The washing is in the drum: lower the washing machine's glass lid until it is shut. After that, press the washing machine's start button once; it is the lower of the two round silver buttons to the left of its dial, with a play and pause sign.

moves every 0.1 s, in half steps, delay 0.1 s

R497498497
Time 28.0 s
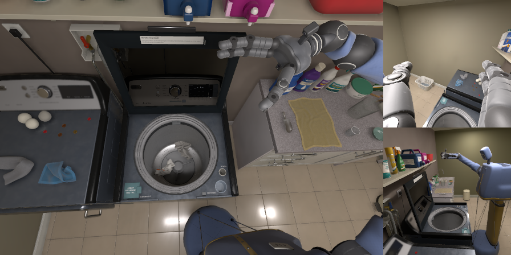C567 R538585321411507454454500589152t500408677i515590678m485590678e713593300

R496498495
Re505502502
R498500494e507494501
R498500496e507488501
Re508486503
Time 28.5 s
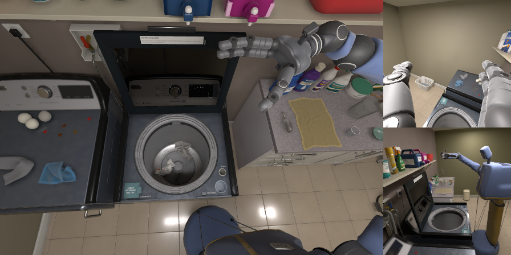C567 R538585321411507454454499589152t500408677i515590678m485590678e713592300

Re506484504
Re506480504
Re506480504
R497498497e507480506
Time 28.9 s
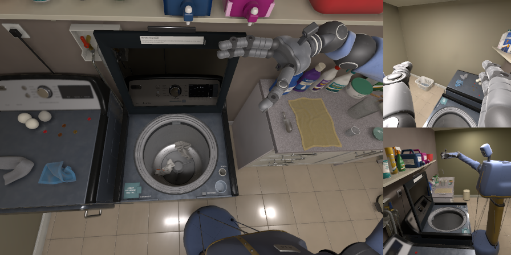C567 R538585321411507454454499589152t500408677i515590678m485590678e714587300

Re507478506
Re506476504
Re505480502
Re505488502
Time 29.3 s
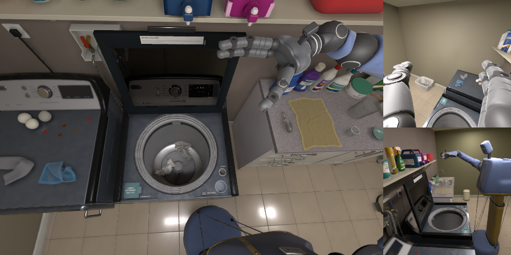C567 R538585321411506454454499589152t500408677i515590678m485590678e715581301

R497496497e505492502
hold
hold
hold
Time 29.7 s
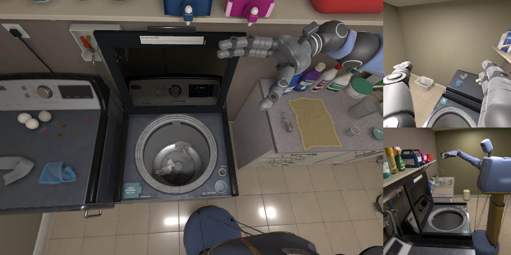C567 R538585321411507454454499589152t500408677i515590678m485590678e715578302

hold
hold
R497500499496504495500t500506500i500494500m500494500
R497506503488508492500t500512500i500488500m500488500
R498512512477514488500
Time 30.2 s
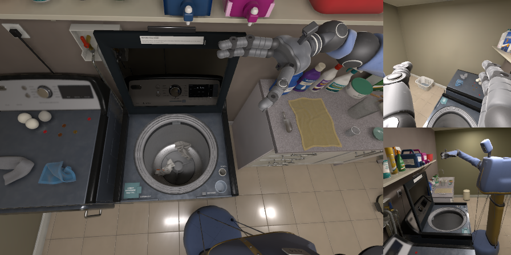C567 R538586321411507455455501589152t500409677i515589678m485589678e715578302

R500518520466518482500t500510499i500490499m500490499
R500524524456524480500t500507499i500490499m500490499
R499528527452528480500t500506500i500496500m500496500e524510485
R499528529451528482500t500506500i500495500m500495500e524510485
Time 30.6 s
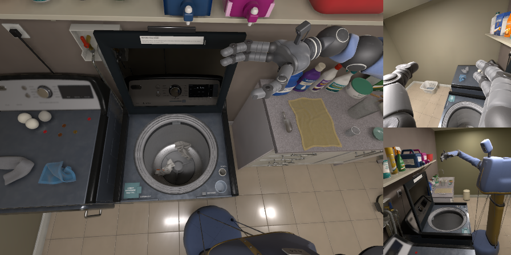C567 R538590326407509465469528591128t500423677i515574678m485574678e718580300

R499528527451528482500t500501502i500495501m500495501e522512486
R499530529450530485500t500498500i500497500m500497500e520514487
R500528530449532487500t500502500e520512487
R499530529448530492500t500505500i500496500m500496500e518512490
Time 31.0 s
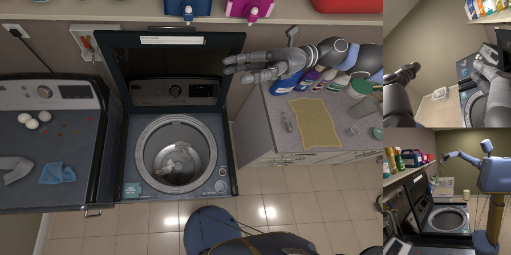C567 R538597334402511482493563577120t500426678i515569678m485569678e722581297

R499530529449530494500t500514501i500489501m500489501e515516494
R499532529447532495500t500502500i500499500m500499500e515520495
R500530530448532496500t500498499i500504500m500504500e514516496
R499528529450532500500i500507499m500507499e509510496
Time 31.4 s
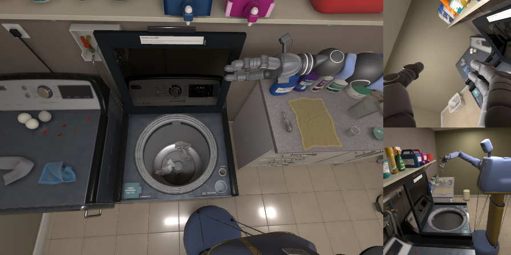C567 R538603340401513497510585551106t500434678i515563679m485563679e724584296

R499528527449532503500
R499528527448532505500
R499528527450532506500
R498528529449532509500e498508505
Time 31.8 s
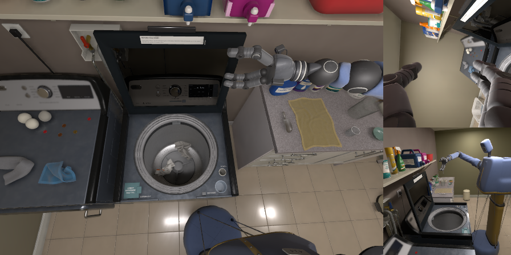C567 R539611349403515517517598506116t500430677i515569678m485569678e725586297

R497526528451532513500e494506507
R497526528452534514500e496512511
R497526528453534516500e492510512
R495526528453534518500e489508516
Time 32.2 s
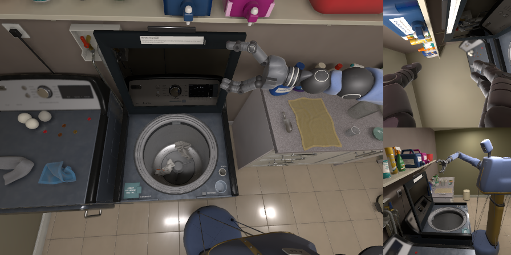C567 R539617356407517533505594466117t500430677i515569678m485569678e723587299

R494524527455532522500e484508518
R494522527456534524500
R494520527457534525500
R491520526457534527500
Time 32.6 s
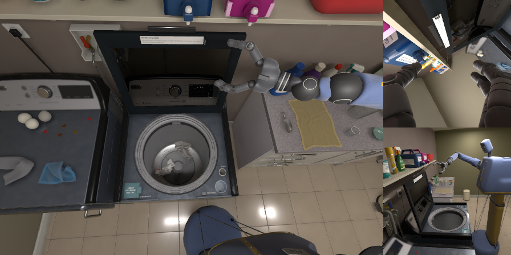C567 R539623363415518549479575437117t500430677i515569678m485569678e719588303

R491518526460532528500
R493514523464530529500e470500522
R491512519470528526500
R492508512478522520500
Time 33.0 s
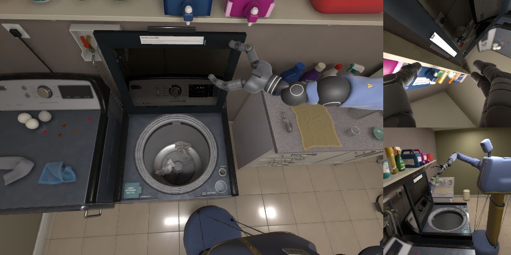C567 R538628370424518563450547427117t500430677i515569678m485569678e712588309

R494504507488512512500
R498500501493506505500
hold
hold
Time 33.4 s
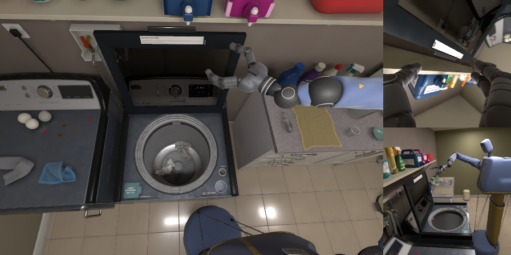C567 R537629373430518569438532428117t500430677i515569678m485569678e708588312

hold
hold
hold
R494496496
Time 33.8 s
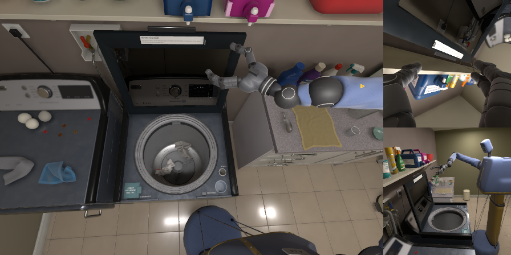C567 R537629373430519569438532428117t500430677i515569678m485569678e708587312

R493494494
hold
hold
hold
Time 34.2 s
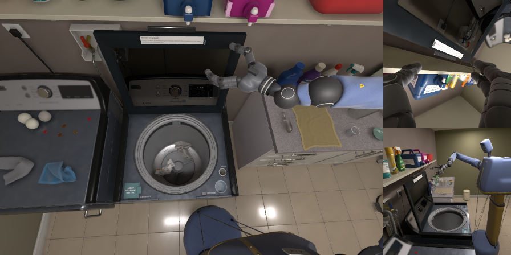C567 R537629373430519569438532428117t500430677i515569678m485569678e707587312

R492498506t500508500i500495500m500495500
R485498520
R474500540t500506500i500494500m500494500e479506516
R465500559500502500500t500501500i500494500m500494500e467506523
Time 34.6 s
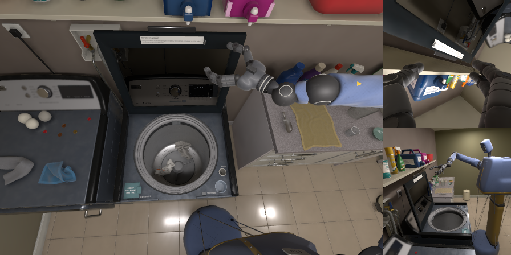C567 R535629376430519569438532428106t500436677i515565678m485565678e706587313

R457500571i500494500m500494500e458512529
R451502578i500494500m500494500e453518533
R453504577t500502500i500494500m500494500e451516532
R454506575t500503500i500494500m500494500e450514530
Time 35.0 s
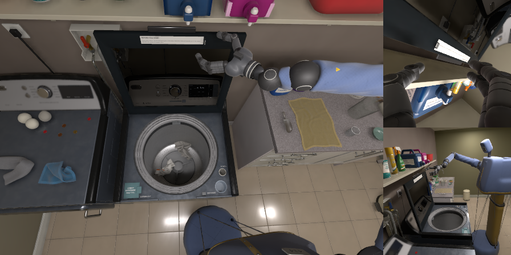C567 R525630392430519569438532429100t500436677i515559678m485559678e696588319

R456508569t500504500i500495500m500494500e450518530
R458512560t500504500i500495500m500495500e452524530
R459516551t500504500i500495500m500495500e453522527
R457516541t500504500i500495500m500495500
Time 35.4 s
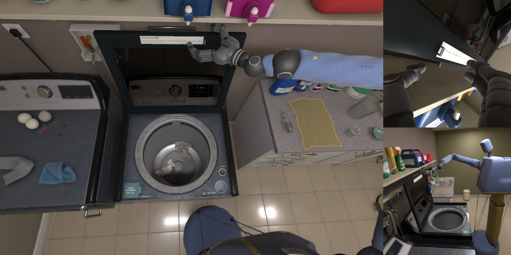C567 R516633407430519569438532429089t500440677i515553678m485552678e685590325

R453514523t500504500i500495500m500495500
R450510506t500504500i500495500m500495500
R452506490503502497500t500505500i500495500m500495500e456500515
R460502478504500494500t500505500i500495500m500495500
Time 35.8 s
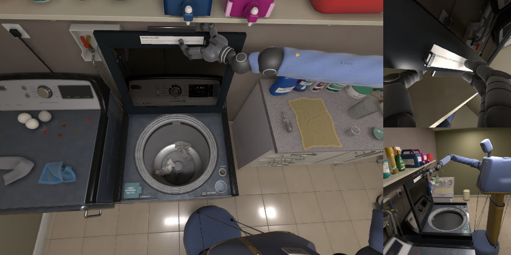C567 R506636412430519569438532429079t500445677i515547678m485547678e675593330

R479498461506498489500t500505500i500495500m500495500
R492494442508494483500t500501500i500495500m500495500
R495492428510492478500t500501500i500495500m500495500e503458486
R491492419510492474500i500495500m500495500e497450484
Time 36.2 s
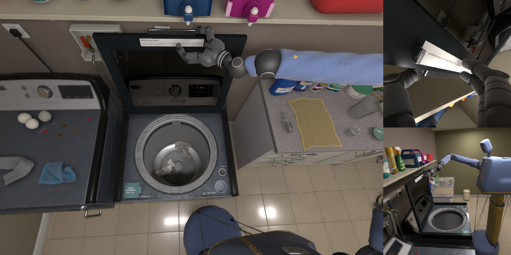C567 R505637405431522569442541429078t500441676i515542678m485541678e671590330

R491494410511490471500t500502500i500495500m500495500e498444479
R494498402512488467500t500503500i500495500m500495500e499442477
R493502394508484464500i500495500m500495500e492432473
R489508389506482463500t500504501i500495500m500495500e484430472
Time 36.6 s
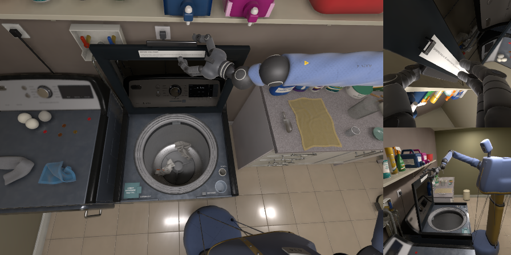C567 R505637386431530566457557430077t500436676i515536678m485536678e671578325

R486516393498482461500i500495500m500495500e475432474
R487520399492482462500i500495500m500495500e471436473
R485524400487482464500i500495500m500495500e467440475
R487528401484482468500i500495500m500495500e466448478
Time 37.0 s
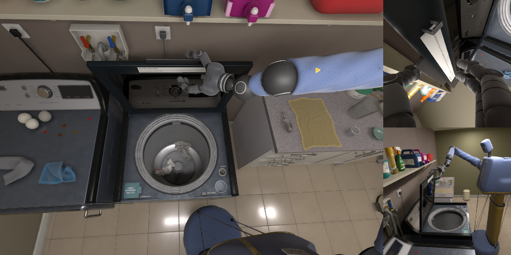C567 R503640364433548556483564425072t500436676i515530678m485530678e665562320

R489532396482482473500i500495500m500495500e474464485
R495534393483482481500i500495500m500495500e488484492
R499538393484480487500i500495500m500495500
R502544394484480489500i500495500m500495500e505510507
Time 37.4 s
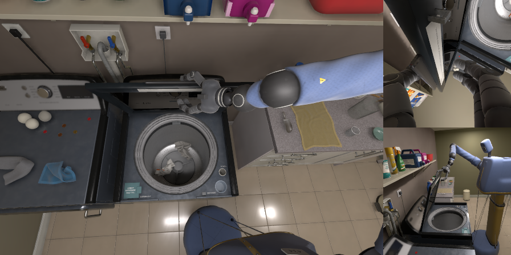C567 R502647345436563543501557418063t500439677i515525678m485525678e659554316

R502548399485482491500i500495500m500495500e500512509
R500552400488482492500i500495500m500495500e495516513
R499556402490482491500i500495500m500495500e492522517
R498558405492482491500i500495500m500495500e486522517
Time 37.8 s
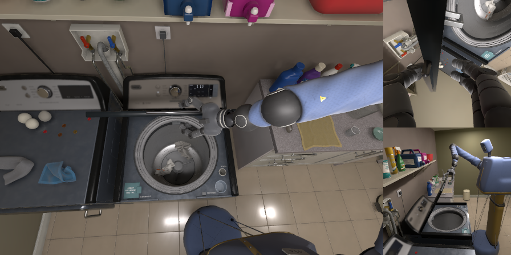C567 R503658323435571528516549414057t500440677i515520678m485519678e658555317

R501564406494482492500i500495500m500495500e478524519
R501566412498484494500t500501500i500497499m500498499e473526523
R503570416498482496500t500505500i500496498m500496498e475540528
R504574420502478499500t500509500i500494498m500495498e485558535
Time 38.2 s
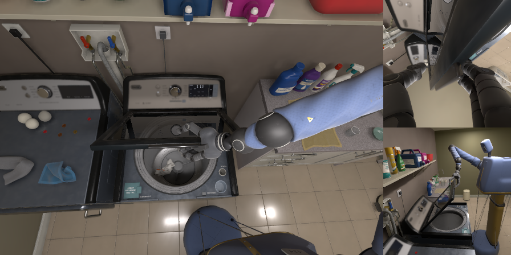C567 R504673301436575516531544416055t500441677i515519679m485518679e651559321

R507578421503474503500t500511499i500491496m500491496e493578540
R507580427506472504500e500592546
R507584431509472505500t500508499i500488496m500488496e498602546
R506586434514474507500t500507500i500488497m500489498e491614545
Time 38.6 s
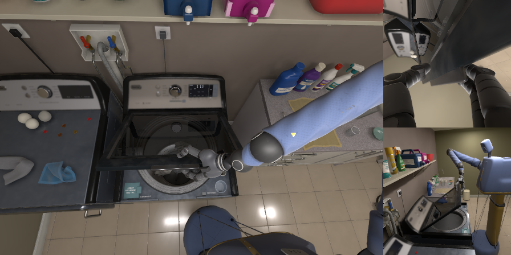C567 R506691284433574506545547425042t500451676i515517678m485515677e646573329

R504592435518476507500t500506500i500488497m500490498e484626544
R502594440521480508500t500505500i500487497m500490498e487638541
R502588449521484508500e482628530
R501584456520486506500t500505499i500485496m500491498e493628523
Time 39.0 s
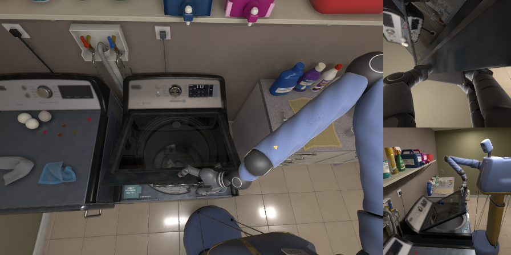C567 R507711271428569504554559440029t500458676i515513679m485507676e640599338

R498580461518488505500t500505499i500486496m500493499e508644518
R500580465518490505500t500505499i500487496m500494499e524656511
R502578469518490505500t500505500i500487496m500495500e536658497
R501578471517492504500i500487496e538658488
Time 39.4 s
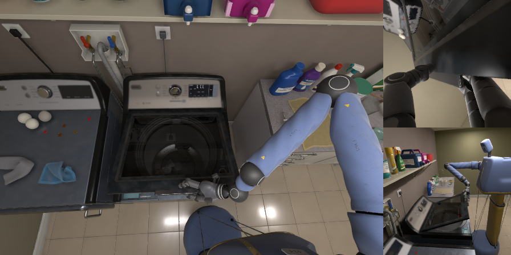C567 R507729262424565506555569453020t500461675i515508679m485500675e639628342

R498576475518494501500e544658481
R497576477518494501500t500505499e550656470
R498580479518492501500e554650459
R496582482518492501500
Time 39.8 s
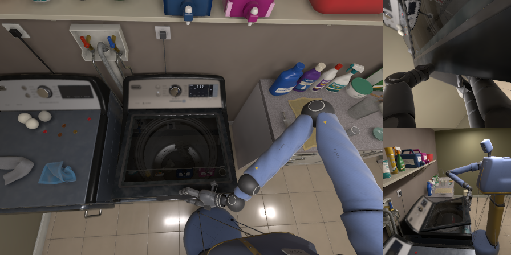C567 R508746257423563512555575463020t500461676i515508679m485498676e645663337

R496580482517494499500
R498576479517494499500e527610447
R496566476515494500500e528600444
R497554473513494499500e526586445
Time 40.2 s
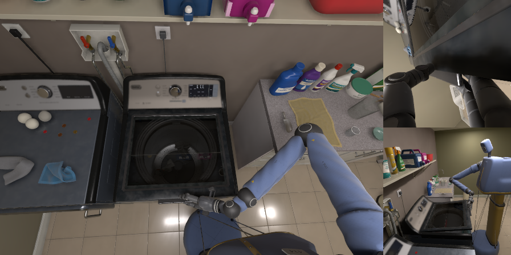C567 R508761254422561517556578472020t500461676i515508679m485498676e654695325

R500542474510496498500m500496498e528576444
R500532474508498499500i500486494m500495497e535574439
R499524478508498499500t500503500i500485493e530560448
R500520485t500501500e516536467
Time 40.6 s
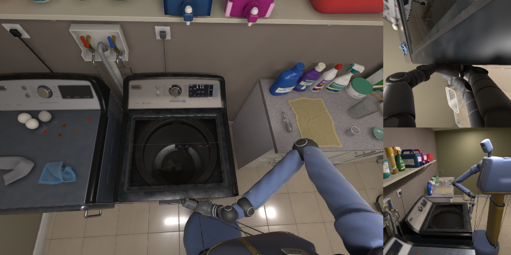C567 R508773249423560520557580480016t500465675i515509680m485498676e659714312

R499514492t500501500i500486494m500499500e507516486
R497510499503500501500t500504499e504506494
R497506499e502500499
hold
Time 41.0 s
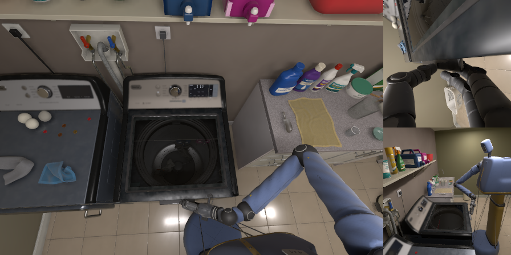C567 R508777248422560521557580482009t500467675i515501677m485495675e661720306

Rt500504500
hold
Rt500503500i500495498
R497500493t500501500i500498499
R496500482t500499500i500501500
R498496466t500498500i500502500m500502500
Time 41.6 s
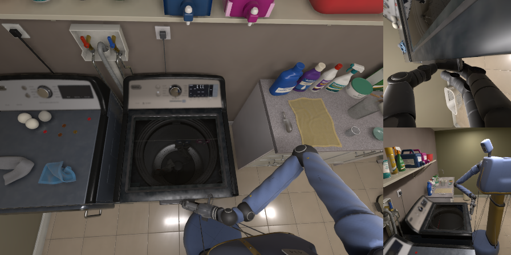C567 R508777248422559521557580482009t500467675i515501677m485495675e661721306

R501486452t500497500i500503500m500504500
R501462456t500496500i500504500m500505501e490526478
R499434472t500490500i500516500m500518502e487510495
R494418501t500492501i500518500m500521502e487480521
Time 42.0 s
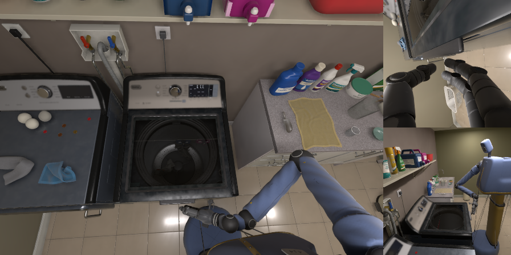C567 R508773240422560521557580482015t500463675i515504677m485498675e659727300

R490412526t500495501i500520501m500527502e488444553
R485426550t500501501i500517501m500520502e506424563
R479450568502502499500t500504500m500513501e516418563
R477466578503502501500t500506500e508398573
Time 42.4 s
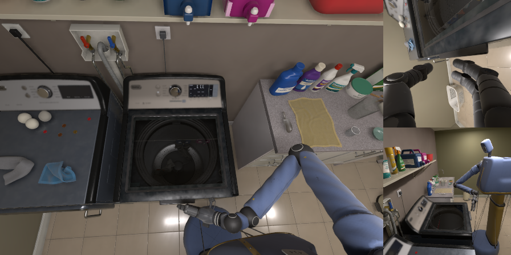C567 R506756245423560521557580482045t500456676i515524678m485524678e657719308

R472470586t500507500m500503500
R470472596502502499500t500507500
R470474600502502499500t500507500e494386561
R470476600502502499500t500504500e497400549
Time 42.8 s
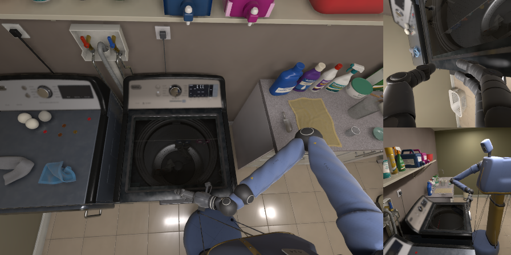C567 R501750264423559524556581482044t500464676i515530678m485530678e656697323

R471476598502502499500e499414538
R471476598504502498500e499428529
R470476600504504498500e500438524
R469478599504504498500e498446520
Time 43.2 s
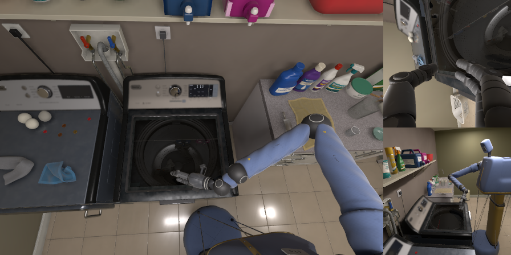C567 R494745286423558526556581483040t500468676i515531678m485530678e654679331

R467480599504504500500e498454516
R469480599504504500500e497460512
R470482600504504500500e496464511
R470482600504504500500
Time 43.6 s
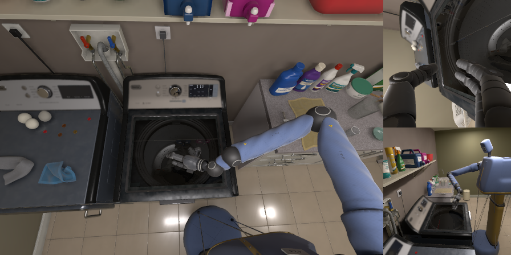C567 R488741308424558530555582484040t500468676i515531678m485530678e653669335

R471484598506504499500
R470486600506506499500
R468484601506506499500e482478508
R470486600504504500500e479478507
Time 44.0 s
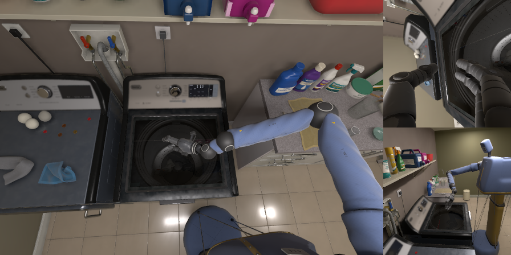C567 R482739328425557533555582485040t500468676i515531678m485530678e650664337

R470490600504504500500e481484506
R470494600504506500500e474490505
R470492600504506500500
R470494600504504500500
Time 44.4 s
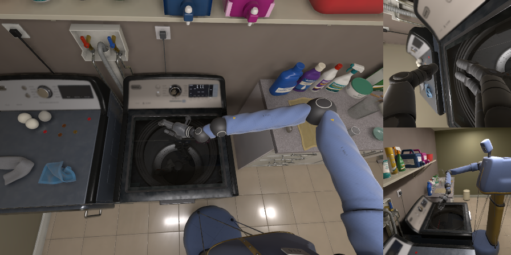C567 R475737350426556538554583485040t500468676i515531678m485530678e645660338

R469496599504504500500
R469498599504504500500
R470496600504504500500
R470496596504504500500
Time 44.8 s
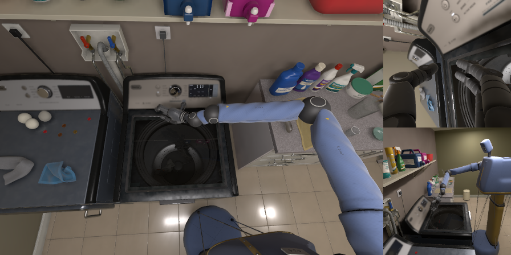C567 R468736376427554542554583486040t500468676i515531678m485530678e638659339

R475498583504504500500
R479498568e457498501
R485496546502502499500
R491496524502502499500
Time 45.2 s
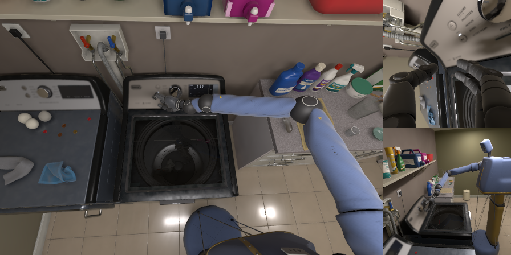C567 R462736395428553544554583487040t500468676i515531678m485530678e629658339

R496498506
hold
hold
hold
